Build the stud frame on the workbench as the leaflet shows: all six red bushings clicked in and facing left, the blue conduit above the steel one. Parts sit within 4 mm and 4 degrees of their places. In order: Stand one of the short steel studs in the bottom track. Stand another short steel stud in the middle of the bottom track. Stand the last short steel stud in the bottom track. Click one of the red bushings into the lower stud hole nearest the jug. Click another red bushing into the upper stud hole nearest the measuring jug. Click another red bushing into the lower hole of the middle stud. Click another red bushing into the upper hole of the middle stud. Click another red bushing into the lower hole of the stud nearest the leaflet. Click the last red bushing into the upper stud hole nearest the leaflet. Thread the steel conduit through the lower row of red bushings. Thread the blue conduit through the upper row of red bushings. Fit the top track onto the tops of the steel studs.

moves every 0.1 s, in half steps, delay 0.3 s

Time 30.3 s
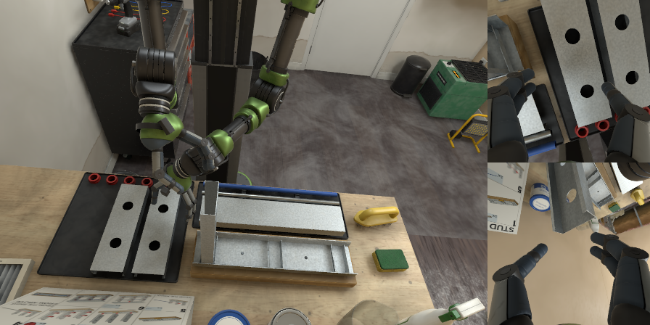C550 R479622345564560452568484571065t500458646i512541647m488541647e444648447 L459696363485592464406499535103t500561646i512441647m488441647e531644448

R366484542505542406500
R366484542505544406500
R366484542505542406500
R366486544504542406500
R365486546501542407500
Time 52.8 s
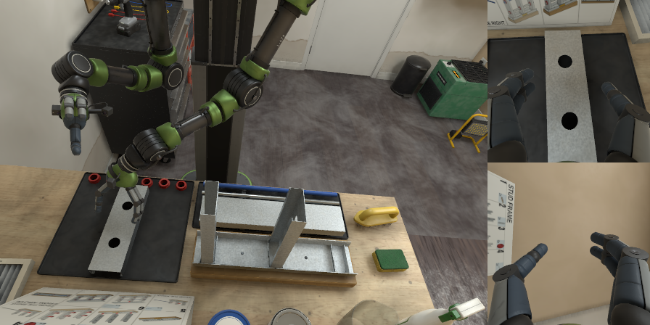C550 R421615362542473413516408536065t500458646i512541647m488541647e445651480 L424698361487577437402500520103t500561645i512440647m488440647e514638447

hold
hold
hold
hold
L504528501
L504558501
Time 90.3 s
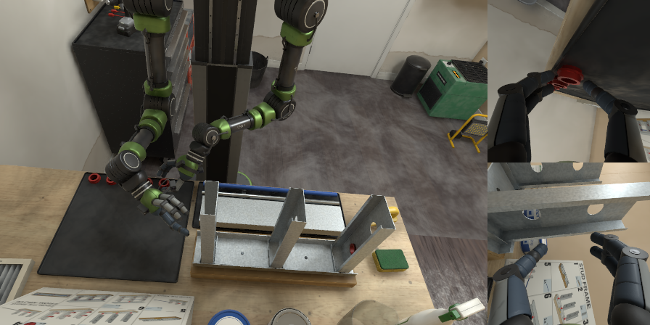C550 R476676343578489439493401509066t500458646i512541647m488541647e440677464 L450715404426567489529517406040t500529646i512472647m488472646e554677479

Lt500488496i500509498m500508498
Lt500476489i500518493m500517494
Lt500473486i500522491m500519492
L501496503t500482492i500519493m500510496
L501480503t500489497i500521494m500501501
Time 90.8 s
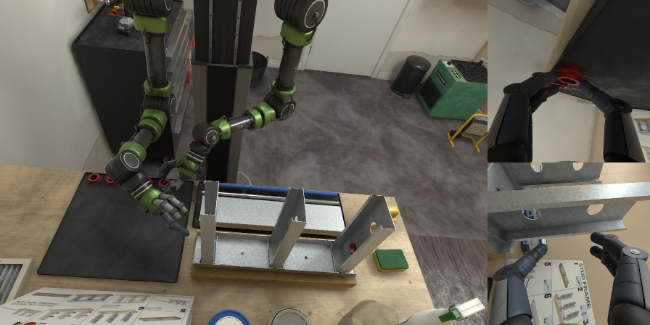C550 R476676343578489439493401509066t500458646i512541647m488541647e440677464 L450715404426567489529517406026t500521645i512476647m488480646e554677479

L499462502t500493499i500521494m500496503
L499446502t500494499i500520495m500495503
L499440502t500496499i500517496m500495502
L501454503t500497500i500514497m500493502
Lt500499500i500511497m500493502
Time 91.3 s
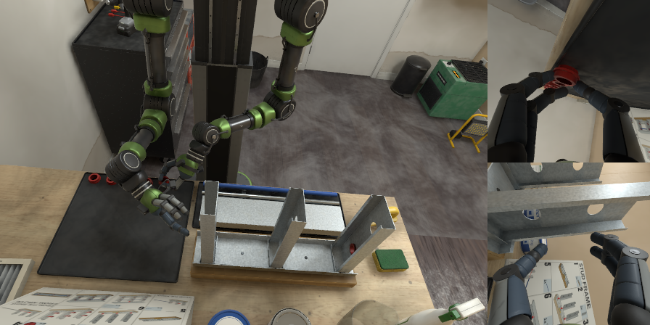C550 R476676343578489439493401509066t500458646i512541647m488541647e440677464 L450712404426567489529517406017t500516643i512473647m488491642e554677479

Lt500499500i500509498m500493502
Lt500499500i500507498m500495501
Lt500499500m500496501
Li500506499
Lt500497499i500507498
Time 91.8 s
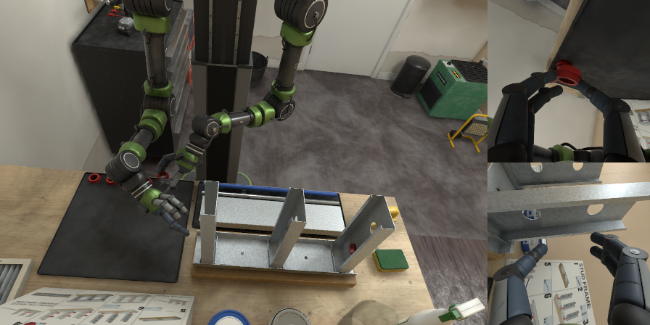C550 R476676343578489439493401509066t500458646i512541647m488541647e440677464 L450705404426567489529517406025t500521645i512475647m488482645e553677479

Lt500496499i500508498m500501500
hold
L499500502t500494498i500508498
Lt500495498
Li500507499
Lt500496499
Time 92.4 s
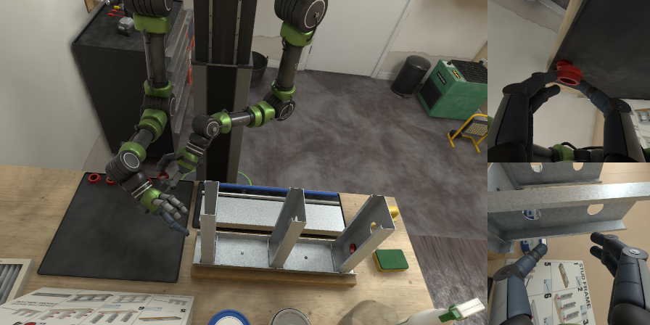C550 R476676343578489439493401509066t500458646i512541647m488541647e440677464 L450705404426567489529517406026t500522646i512476647m488481646e553677479

Lt500495499i500509498m500501500
Lt500494498i500510497m500502499
L501498503t500494499i500508498
L524488492511496506500t500496499i500507498m500499500
L562470473530488517500t500497499
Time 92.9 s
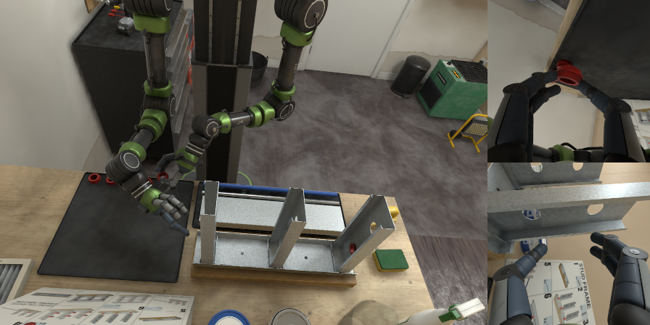C550 R476676343578489439493401509066t500458646i512541647m488541647e440677464 L449705404426567489529517406026t500521645i512476647m488481646e553677479

L605456454546480525500i500506499m500498501
L636450444549474528500t500498500m500498501
L652450443545470529500t500496499i500508498m500499500
L659454446537470526500t500495499m500501500
R508492531501494503500 L662458449533468527500t500495499i500506498m500501500
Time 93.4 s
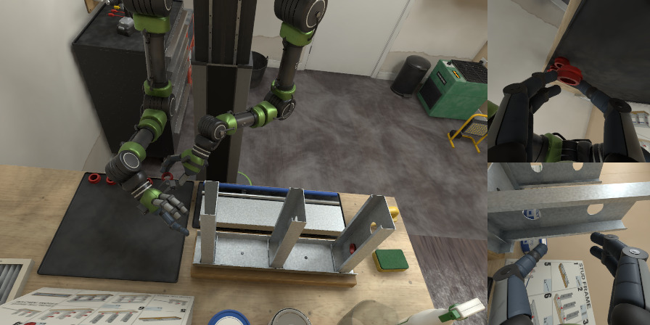C550 R476676343578489439493401509066t500458646i512541647m488541647e440677464 L459701400422562494533534412026t500522645i512476647m488481646e555677481

R521482579504482506500 L664460450529468525500t500496499m500499500
R546468616507472509500 L665462452527468526500t500497499i500505498
R581458626511462510500 L667464455525468526500i500505499
R616454603511460510500 L668464457522468527500t500498499i500504499
R645456564512462508500 L668466457522468527500t500495499i500507499m500501500
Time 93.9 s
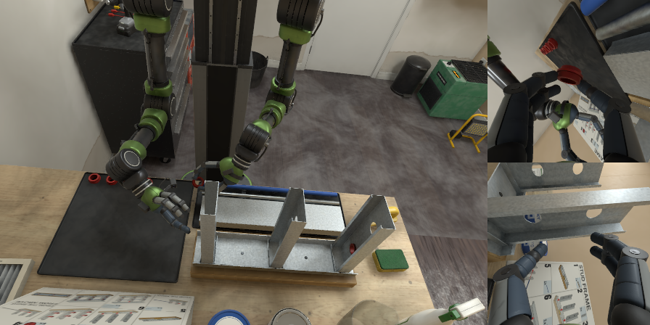C550 R478675349581491443494400507066t500458646i512541647m488541647e441677469 L490692389413548491541561432026t500522646i512476647m488480646e554677487

R665460526510468508500 L670468458520468528500t500492498i500510497m500504499
R675464502511476506500 L671468461517468529500t500490497i500511497m500505499
R680468496 L671468465515468529500t500492497i500510497
R683472497505494504500 L670468469515468531500t500495499i500508498m500501500
R684476501503500503500 L671468473513470530500t500497499i500507498m500498500
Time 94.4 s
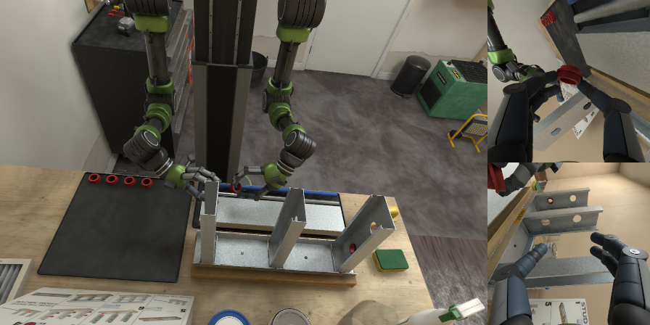C550 R502667365593500462500400499066t500458646i512541647m488541647e442677465 L522685380408533478540577451025t500521645i512476647m488481646e551677482

R684480501502508501500 L670468475513470530500t500498500m500496501
R684484495501514498500 L670468475511470529500t500498500i500506499
R682486484499522496500 L670466475510472531500t500498500i500505499m500497501
R676486464501526492500 L669464473510472531500t500498499
R669486443501532490500 L666464467512472532500t500498499i500504499m500498500
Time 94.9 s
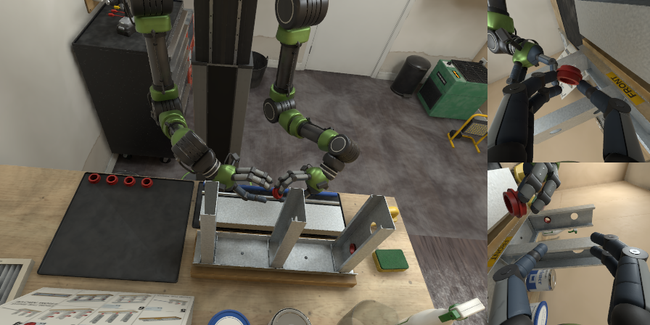C550 R538662364594503465502400496066t500458646i512541647m488541647e452675454 L555679374409517461531589466026t500521646i512476647m488481646e557677470

R659486422504534489500 L663462460512472532500
R650486405506536489500 L658460450513472534500t500497499i500505499
R629488404508532490500 L650456436515474537500t500494498i500508498m500503499
R606490415 L639452418518474538500t500491497i500510497m500505499
R584492430503512497500 L618450400523478544500t500488496i500513496m500507498
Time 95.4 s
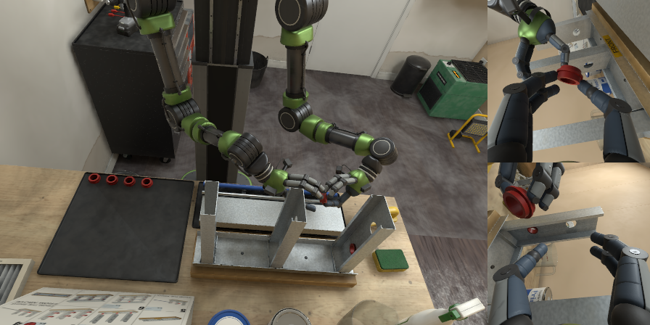C550 R571660354586499448496400495066t500458646i512541647m488541647e470667442 L588672367416502445517596478028t500522646i512476647m488479646e573673458

R567494441 L588450378529482550500t500489497
R552494455 L544456380528488546500t500491498i500511497
L501464396520494533500t500494499i500510498m500499501
L476476430t500497499i500509498m500497501
R501498498 L475486464t500498499i500508498m500496501
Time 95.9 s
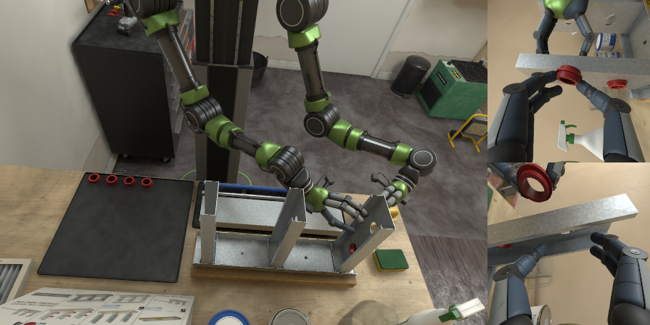C550 R591659338579498439491401492066t500458646i512541647m488541647e485654431 L613663348427487433490599493022t500520645i512475647m488485644e592660442

Lt500499500i500507498m500496501
Li500506498
L497498501m500498501
hold
Li500505499m500499500
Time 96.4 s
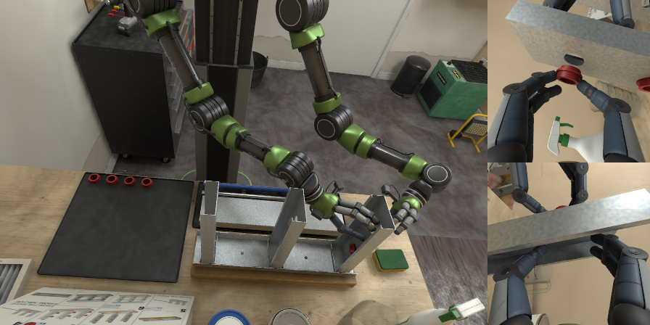C550 R594659335579498438491401492066t500458646i512541647m488541647e487652429 L611659336429484431479598499026t500522646i512476647m488481645e593657436

Lt500497499m500499500
Li500504499
R492498504 L492496504
Li500506499
R493498502 Lt500495498i500507498m500502499
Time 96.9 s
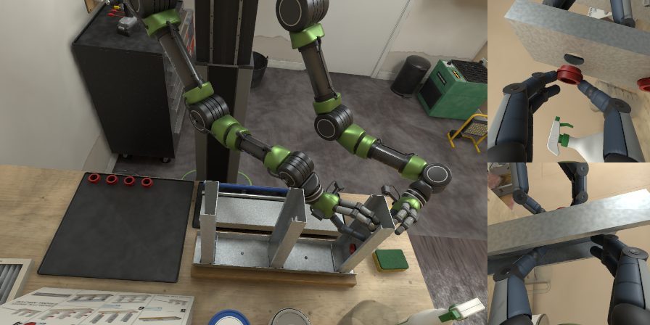C550 R594659335579498438491401492066t500458646i512541647m488541647e487652429 L611660336430485431479598499027t500522646i512476647m488480646e593657436

Lt500494498i500508498
Lm500502499
Lt500492498i500510498m500503500
L497496503t500491497i500511497m500504499
Lm500503500
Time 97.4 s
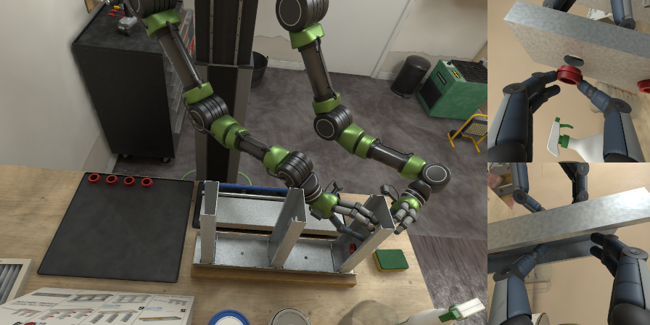C550 R593659335579498438491401492066t500458646i512541647m488541647e487652429 L611659336430485431479598499026t500521645i512476647m488481645e593657436

R499496504 L490496503501498498500t500494499i500509498m500500501
R501496503 L480496503501494498500t500497500i500508498m500497501
R503496503 L473496503501492498500t500498500i500507499
R503496503 L473496503t500498499i500506498m500497500
L477498505t500498499m500497500
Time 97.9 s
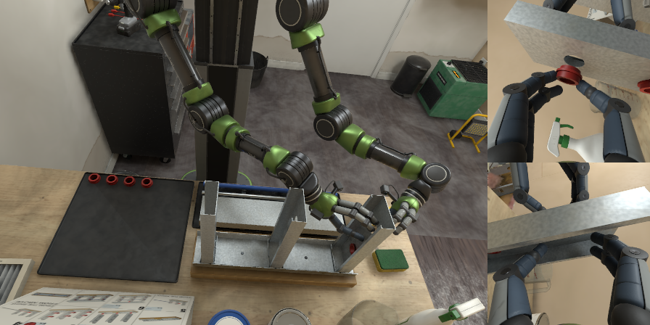C550 R593659335579498438491401492066t500458646i512541647m488541647e487652429 L610659336430485430480598499024t500520645i512475647m488483646e592658437

R501498503 L482498504i500505498
L484498503i500505499
L487498502t500494499i500507499m500502500
Lt500490497i500510498m500505499
Lt500488496i500512496m500507498
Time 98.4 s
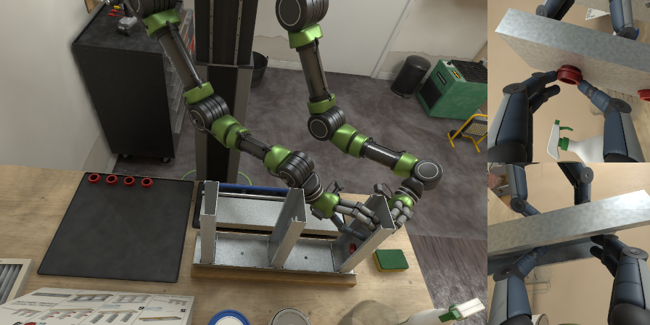C550 R594659335579498438491401492066t500458646i512541647m488541647e487652429 L606659336432486428480598499027t500522646i512476647m488479646e588661439

L495496502t500491497i500510497m500504499
Lt500495498i500509497m500499500
L497496503t500497499i500507498m500496501
Lt500498500i500506499
Lt500498500i500505499m500497501
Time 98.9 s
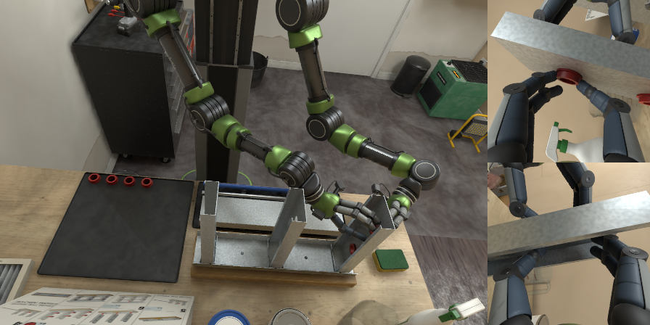C550 R595659335579498438491401492066t500458646i512541647m488541647e487652429 L605659336432486428480598499023t500520645i512476647m488485644e588661439

Lt500499500i500502500m500500501
Lt500499500i500499500m500502500
Lt500501499i500498500m500501499
Lt500503499i500497499m500498499
Lt500504500i500496500m500496500
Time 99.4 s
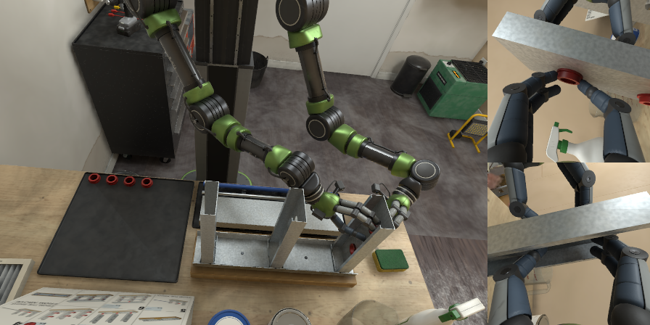C550 R594659335579498438491401492066t500458646i512541647m488541647e487652429 L605659336432485428480598499027t500522646i512476647m488481646e588661439

Lm500496500
Lt500502500i500499500
Lt500502500i500501500
Rt500500499
hold
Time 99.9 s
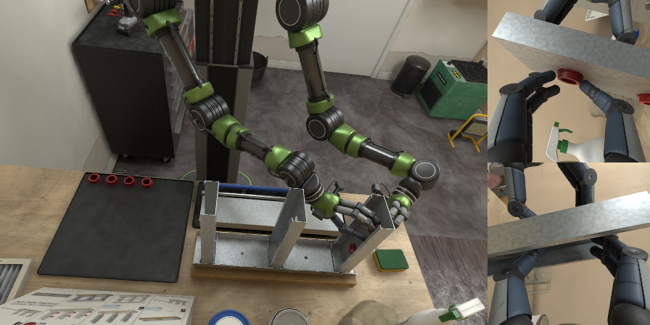C550 R594659335579498438491401492066t500458646i512541647m488541647e487652429 L605659336432485428480598499033t500525645i512471647m488478645e588661439

R497496501501500498500 L501498503
L510498501t500501500
L518496502504502501500
L521496501507502505500t500499500i500502499m500498501
L518496502510502508500t500490500i500511499m500502501
L509496503511502510500i500511500
L503496503513502511500t500495500i500506500m500503501
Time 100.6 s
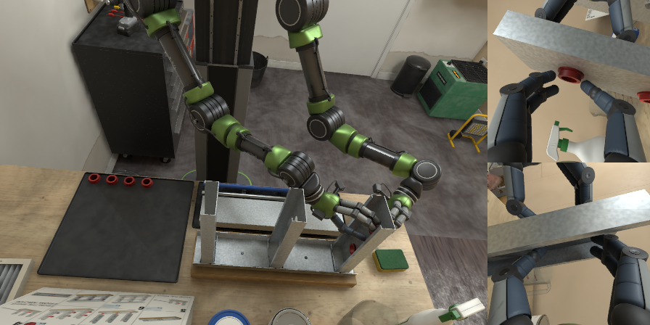C550 R594658335579498438491401492065t500458645i512541647m488541647e487652429 L607659336432486428480598500035t500527645i512473647m488478645e589660438

R497498503 L499496504515504512500t500497500i500504500m500504500
L497496503m500504500
L495496502506502506500t500495498i500504499m500503499
Lt500499500i500500501m500500501
L495498502t500494498i500504499m500504499
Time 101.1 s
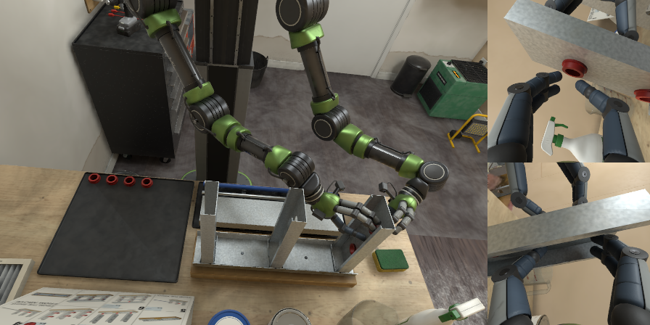C550 R594658335579498438491401492065t500458645i512541647m488541647e487652429 L609659336431487428473596508020t500518645i512482646m488481646e592658437

Lt500486494i500511496m500512496
Lt500500501i500502500m500503500
Lt500496499i500505499m500504499
R499498504 L495496502t500508504i500496502m500496502
R503498503 L489496502t500505502
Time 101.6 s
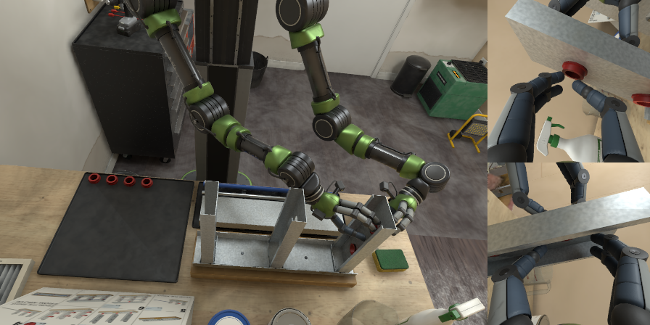C550 R595659335579498438491401492065t500458645i512541647m488541647e487652429 L609659336431487428471595510002t500508642i512490644m488489644e592658436

R508498503 L482496502
R512496502 L480498503i500498501m500499501
R514496503500500500500t500499501 L478498503i500498501
R518496502 L473498503
L473498503t500503501
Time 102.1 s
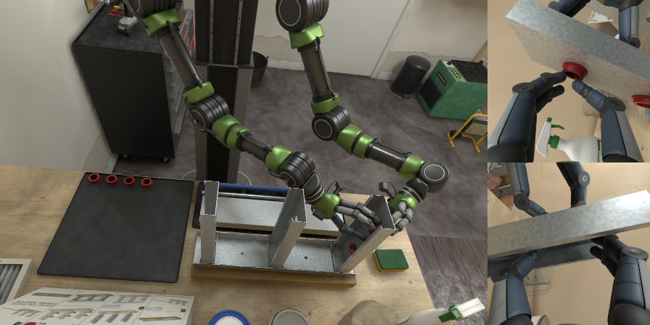C550 R595659335579498438491401492065t500459645i512541647m488541647e488651429 L608659336432487428471595510010t500514645i512487646m488486646e591658437

R520494503 L474498501t500504502
R518492504t500497501 L478498503i500499502
R509492503t500496501i500497501 L487496502t500505502i500499502
R501492504 L495496502t500506502
R494492504t500496501i500497501 L504496501t500507502
